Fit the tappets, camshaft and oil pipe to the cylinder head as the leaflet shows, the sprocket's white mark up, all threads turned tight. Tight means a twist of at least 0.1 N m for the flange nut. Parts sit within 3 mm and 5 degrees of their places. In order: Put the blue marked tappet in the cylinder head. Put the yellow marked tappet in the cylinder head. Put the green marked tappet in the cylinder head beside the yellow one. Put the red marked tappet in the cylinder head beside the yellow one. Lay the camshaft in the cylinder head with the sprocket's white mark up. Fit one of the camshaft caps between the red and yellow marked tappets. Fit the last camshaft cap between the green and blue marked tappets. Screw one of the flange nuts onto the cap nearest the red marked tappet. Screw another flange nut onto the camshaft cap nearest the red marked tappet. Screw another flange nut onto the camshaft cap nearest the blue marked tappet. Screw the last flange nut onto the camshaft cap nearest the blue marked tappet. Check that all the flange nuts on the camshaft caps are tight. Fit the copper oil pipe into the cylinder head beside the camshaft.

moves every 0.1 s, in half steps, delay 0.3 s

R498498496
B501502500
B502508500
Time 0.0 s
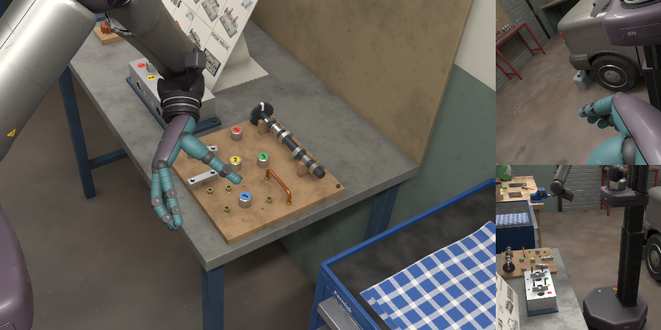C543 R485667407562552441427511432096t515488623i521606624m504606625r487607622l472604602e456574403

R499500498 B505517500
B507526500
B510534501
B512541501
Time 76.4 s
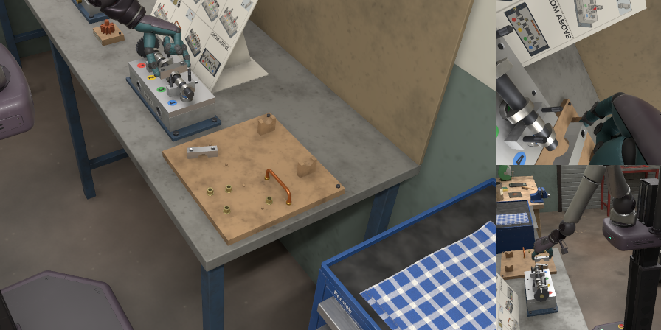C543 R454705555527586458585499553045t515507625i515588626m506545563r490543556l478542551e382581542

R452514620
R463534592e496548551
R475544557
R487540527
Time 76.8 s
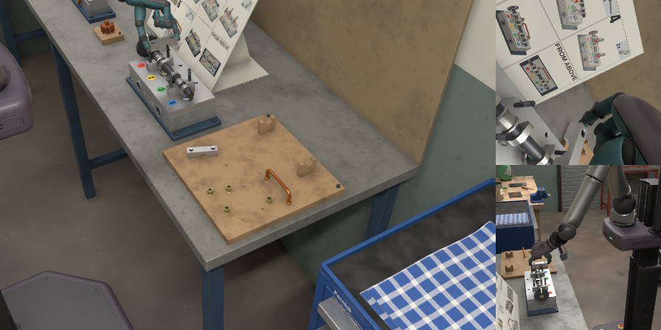C543 R447701574527587458585499553045t515507625i515588626m506545563r490543556l478542551e379581542

hold
R498512501
hold
hold
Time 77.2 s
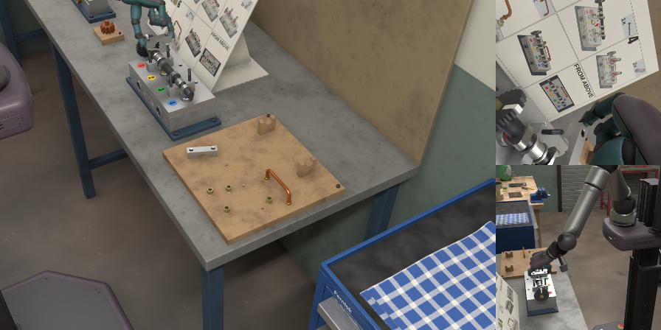C543 R442708587526587458585500552045t515507625i515588626m506545563r490543556l478542551e379588549

hold
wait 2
R500498496
hold
R502496495
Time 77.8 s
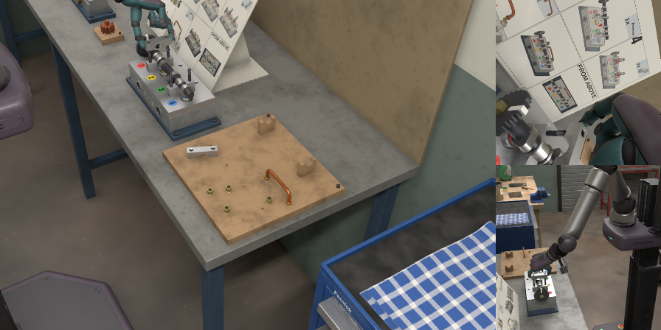C543 R442709587526587458585499552045t515507625i515588626m506545563r490543556l478542551e379589550

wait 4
R498506496
R498514496
R498520496497500499500
R499524498
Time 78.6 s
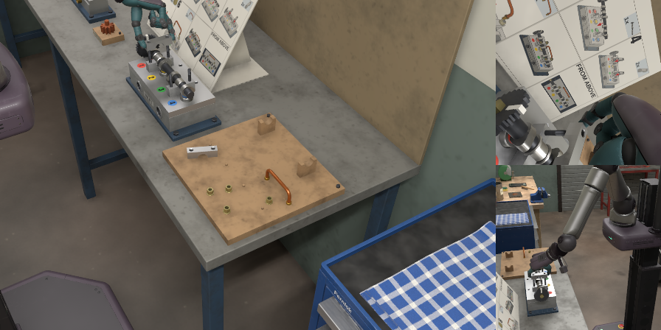C543 R442709587526587458585499552045t515507625i515588626m506545563r490543556l478542551e379589550

R499530498
R499538498500500500500
R498540496
R500538496
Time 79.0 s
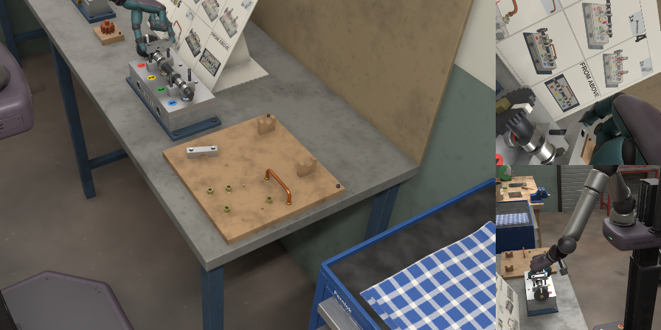C543 R442711587527587457585500552045t515507625i515588626m506545563r490543556l478542551e379591552

Rt502519499
R498514496
hold
hold
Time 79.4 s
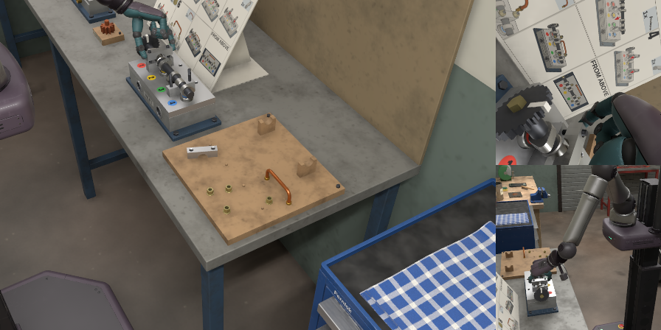C543 R442717587527586457585500552045t515507625i515588626m506545563r490543556l478542551e379595555

hold
hold
hold
Rt500514500i500486500
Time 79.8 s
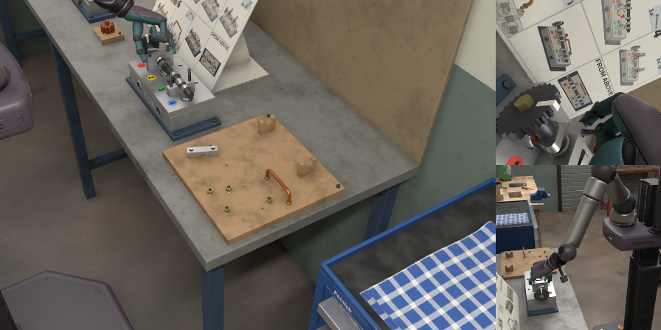C543 R442719587527586457585500552044t516507625i515589626m506545563r490543556l478542551e379596556

Rt500505500i500495500
Rt500499500i500501500
Rt500497500i500503500
R501498497t500495500i500504500
hold
Rt500495500i500501500m500499503r500498502l500499502
Rm500499507r500499504l501498503
Ri500501500m500498507r500498507l501498506
Rm500500506
Rm500500504r500500503l500500503
